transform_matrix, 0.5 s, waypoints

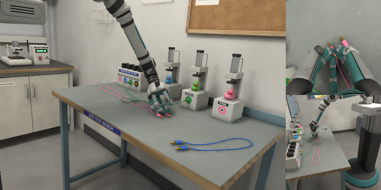R 588 -375 21, -15 -58 -80, 19 78 -60, 12, tips 0 -12 146, 13 -4 146, 10 11 147, -10 11 147, -13 -4 146. Base. Camera -247 -849 358, 78 57 -27, 60 -79 7
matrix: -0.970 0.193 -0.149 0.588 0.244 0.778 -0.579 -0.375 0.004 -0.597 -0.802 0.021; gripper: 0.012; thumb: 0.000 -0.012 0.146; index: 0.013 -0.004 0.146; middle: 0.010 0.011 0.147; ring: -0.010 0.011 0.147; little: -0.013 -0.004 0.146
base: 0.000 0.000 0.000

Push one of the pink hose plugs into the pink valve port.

matrix: -0.970 0.193 -0.150 0.587 0.244 0.778 -0.579 -0.375 0.005 -0.598 -0.802 0.031; gripper: 0.000; thumb: 0.000 -0.009 0.145; index: 0.010 -0.003 0.144; middle: 0.005 0.007 0.144; ring: -0.005 0.008 0.143; little: -0.008 -0.003 0.143
